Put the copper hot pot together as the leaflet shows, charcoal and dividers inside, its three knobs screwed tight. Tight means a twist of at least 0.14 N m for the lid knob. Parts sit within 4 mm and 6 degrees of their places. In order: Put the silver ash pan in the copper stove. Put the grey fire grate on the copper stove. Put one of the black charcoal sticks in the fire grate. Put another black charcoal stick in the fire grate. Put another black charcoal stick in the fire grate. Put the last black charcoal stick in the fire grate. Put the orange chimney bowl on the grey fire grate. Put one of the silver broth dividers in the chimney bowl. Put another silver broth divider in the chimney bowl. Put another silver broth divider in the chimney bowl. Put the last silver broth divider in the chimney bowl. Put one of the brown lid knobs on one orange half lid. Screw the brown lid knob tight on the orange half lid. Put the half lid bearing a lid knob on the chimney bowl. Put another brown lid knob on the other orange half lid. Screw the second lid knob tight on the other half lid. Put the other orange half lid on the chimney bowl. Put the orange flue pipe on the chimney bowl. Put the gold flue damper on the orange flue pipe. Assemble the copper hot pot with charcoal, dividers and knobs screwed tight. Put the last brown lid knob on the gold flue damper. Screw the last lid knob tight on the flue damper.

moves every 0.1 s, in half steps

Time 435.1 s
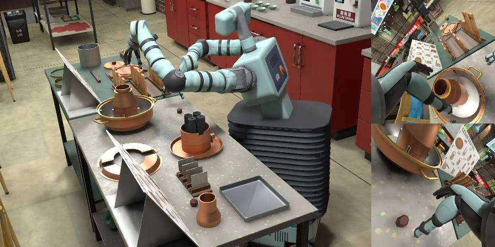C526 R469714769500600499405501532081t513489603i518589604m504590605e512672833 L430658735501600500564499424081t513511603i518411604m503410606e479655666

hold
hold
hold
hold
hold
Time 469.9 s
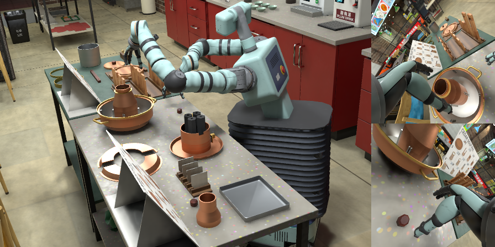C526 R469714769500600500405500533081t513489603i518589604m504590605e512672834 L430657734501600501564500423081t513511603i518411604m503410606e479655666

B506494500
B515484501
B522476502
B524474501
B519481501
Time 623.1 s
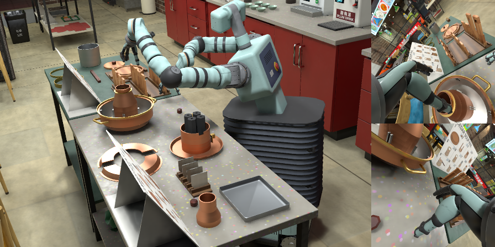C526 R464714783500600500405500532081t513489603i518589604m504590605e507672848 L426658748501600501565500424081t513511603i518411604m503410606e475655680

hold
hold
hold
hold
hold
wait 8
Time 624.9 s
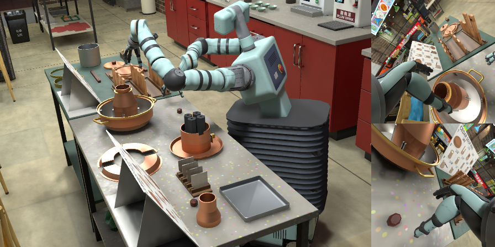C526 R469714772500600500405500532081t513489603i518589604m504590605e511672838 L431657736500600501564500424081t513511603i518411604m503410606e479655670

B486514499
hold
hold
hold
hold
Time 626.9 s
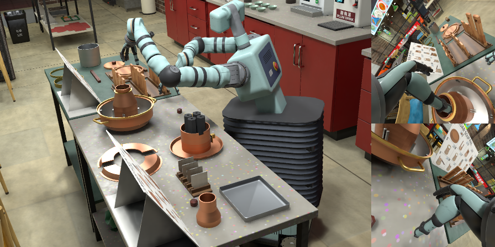C526 R464715785501600499405501532081t513489603i518589604m504590605e507672848 L425658751501600500564499423081t513511603i518411604m503410606e474655680

hold
hold
hold
hold
hold
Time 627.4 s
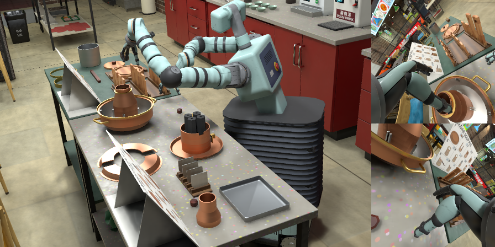C526 R464714784500600500405500532081t513489603i518589604m504590605e507672848 L425658748501600500564500424081t513511603i518411604m503410606e474655680

hold
hold
hold
hold
hold
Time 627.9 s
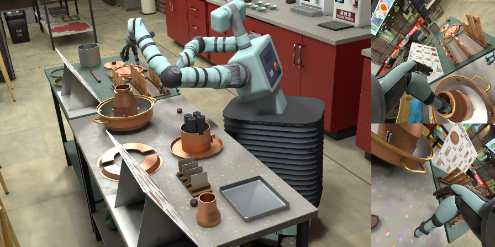C526 R464714783500600500405500532081t513489603i518589604m504590605e507672848 L426658748501600501564500424081t513511603i518411604m503410606e474655680

hold
hold
hold
hold
hold
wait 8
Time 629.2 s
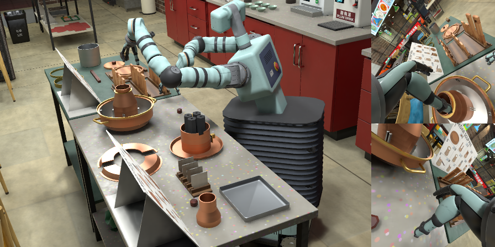C526 R464714783500600500405500532081t513489603i518589604m504590605e507672848 L426658748501600501564500424081t513511603i518411604m503410606e474655680

B494506500
B484516500
B477523500
B477524500
B484517500
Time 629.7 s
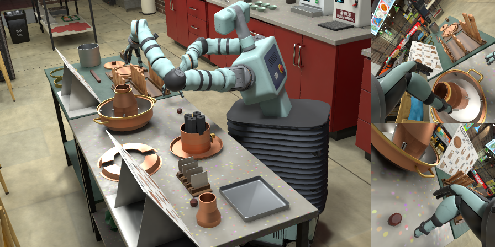C526 R469713771500600500405500532081t513489603i518589604m504590605e511672837 L431657736500600501564501424081t513511603i518411604m503410606e479655669

hold
hold
hold
hold
hold
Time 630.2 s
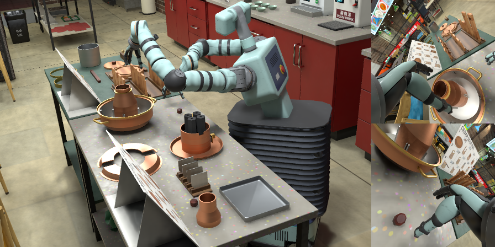C526 R469714771500600499405500532081t513489603i518589604m504590605e512672835 L430658736501600500564500423081t513511603i518411604m503410606e480655667

hold
hold
hold
hold
hold
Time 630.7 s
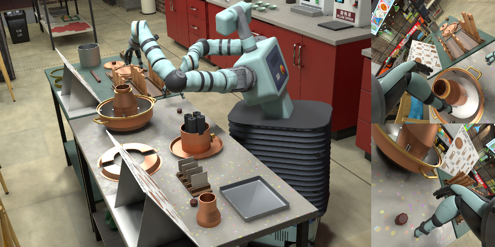C526 R469714770500600500405500532081t513489603i518589604m504590605e512672835 L431658735501600500564500424081t513511603i518411604m503410606e480655667

hold
hold
hold
B506495500
B516486500
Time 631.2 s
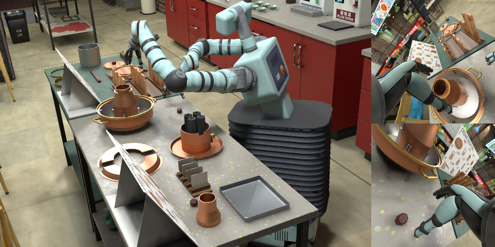C526 R469714770500600500405500532081t513489603i518589604m504590605e512672836 L431658735500600501564501424081t513511603i518411604m503410606e479655668

B524479501
B526478501
B520484500
hold
R510490486
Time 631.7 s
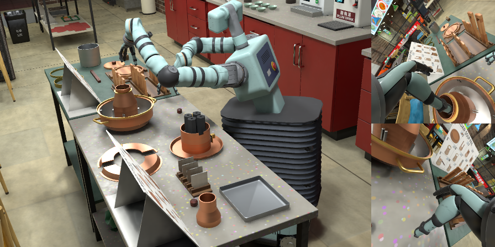C526 R462715785501600499405501532081t513489603i518589604m504590605e505672848 L423658750501600500565499424081t513511603i518411604m503410606e473655680

hold
hold
hold
hold
hold
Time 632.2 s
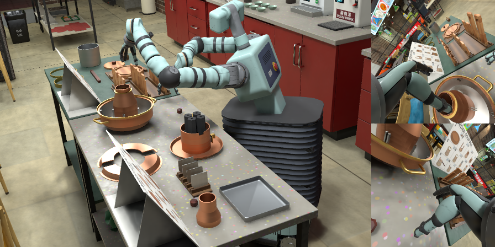C526 R463714783500600500405500532081t513489603i518589604m504590605e505672848 L424658748501600500565500424081t513511603i518411604m503410606e473655680

hold
hold
hold
hold
hold
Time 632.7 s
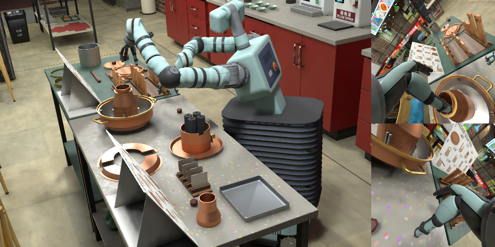C526 R463714783500600500405500532081t513489603i518589604m504590605e505672848 L424658748501600500565500424081t513511603i518411604m503410606e473655680

hold
hold
hold
hold
hold
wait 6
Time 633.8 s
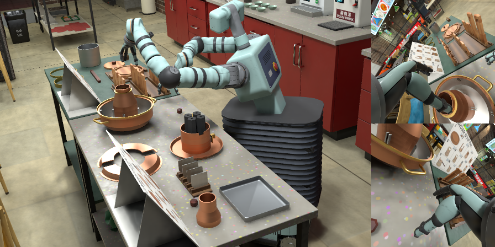C526 R463714783500600500405500532081t513489603i518589604m504590605e505672848 L424658748501600501565500424081t513511603i518411604m503410606e473655680

B497503500
B488511500
B478520499
B474525499
B478521500
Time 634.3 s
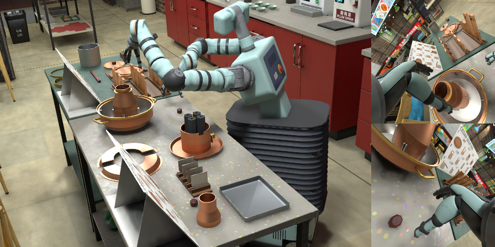C526 R469713770500600500405500532081t513489603i518589604m504590605e510672837 L430657735500600501564501424081t513511603i518411604m503410606e478655669

B488511500
hold
hold
hold
hold
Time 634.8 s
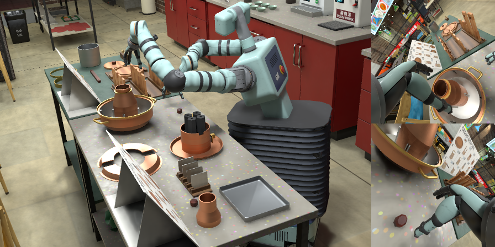C526 R469714770500600499405501532081t513489603i518589604m504590605e512672834 L430658735501600500564500423081t513511603i518411604m503410606e479655667

hold
hold
hold
hold
hold
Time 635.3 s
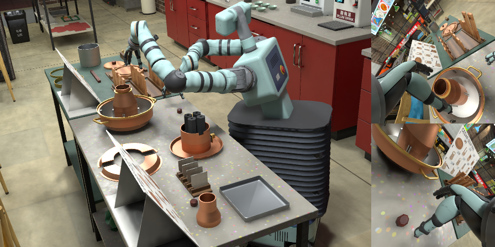C526 R469714769500600500405500532081t513489603i518589604m504590605e512672834 L430658734501600500564500424081t513511603i518411604m503410606e479655666

hold
hold
hold
B501499500
B507493500
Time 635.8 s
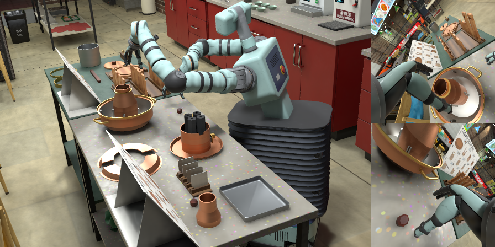C526 R469714770500600500405500532081t513489603i518589604m504590605e512672834 L430658734500600501564500423081t513511603i518411604m503410606e479655666

B517483501
B524476501
B525475501
B518482501
hold
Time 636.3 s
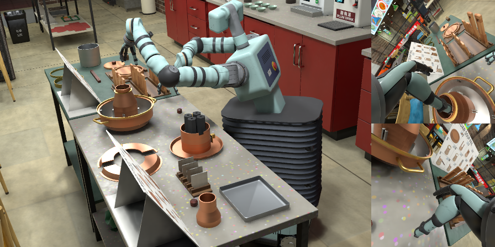C526 R462715785501600499405501532081t513489603i518589604m504590605e506672848 L423658751501600500565499424081t513511603i518411604m503410606e474655680

hold
hold
hold
hold
hold
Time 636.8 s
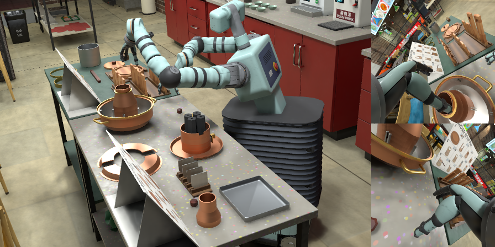C526 R463714784500600500405500532081t513489603i518589604m504590605e506672848 L424658748501600500565500424081t513511603i518411604m503410606e473655680

hold
hold
hold
hold
hold
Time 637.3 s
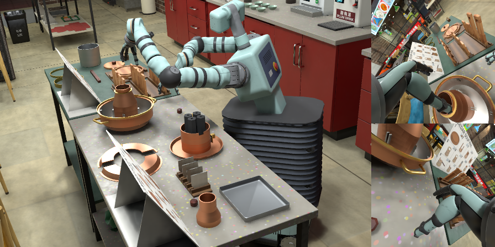C526 R463714783500600500405500532081t513489603i518589604m504590605e505672848 L425658748501600501565500424081t513511603i518411604m503410606e474655680

hold
hold
hold
hold
hold
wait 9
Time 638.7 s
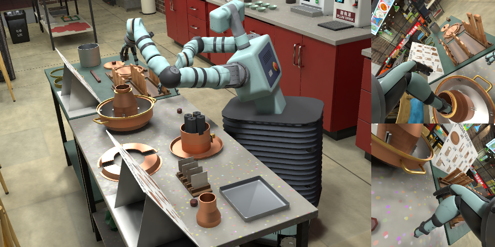C526 R463714783500600500405500532081t513489603i518589604m504590605e505672848 L425658748501600501565500424081t513511603i518411604m503410606e474655680

B498501500
B491508499
B481518499
B474525499
B475524498
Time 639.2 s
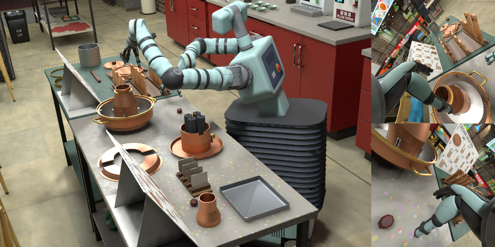C526 R466714777500600499405500532081t513489603i518589604m504590605e510672839 L428658742501600500565500424081t513511603i518411604m503410606e478655671

B484515499
hold
hold
hold
hold
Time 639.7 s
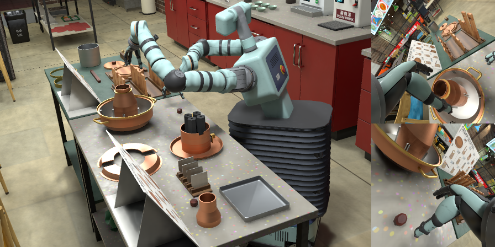C526 R469715771500600499405501533081t513489603i518589604m504590605e512673835 L430658736501600500564499423081t513511603i518411604m503410606e479655667

hold
hold
hold
hold
hold
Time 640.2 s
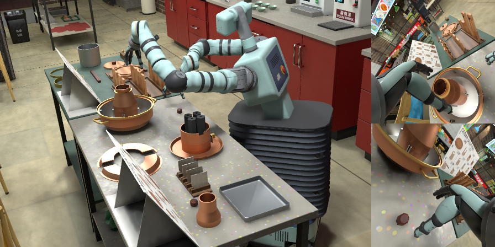C526 R470714770500600500405500532081t513489603i518589604m504590605e512672834 L431658734501600500564500423081t513511603i518411604m503410606e480655666

hold
hold
hold
hold
B506494500
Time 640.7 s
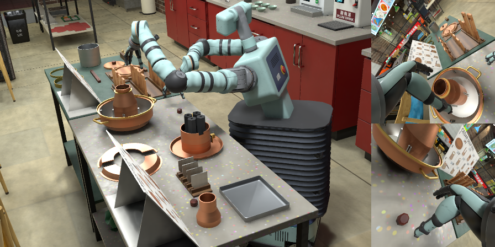C526 R470714770500600500405500532081t513489603i518589604m504590605e512672834 L431658734501600501564500423081t513511603i518411604m503410606e480655666

B517485500
B525478501
B525477501
B517483501
hold
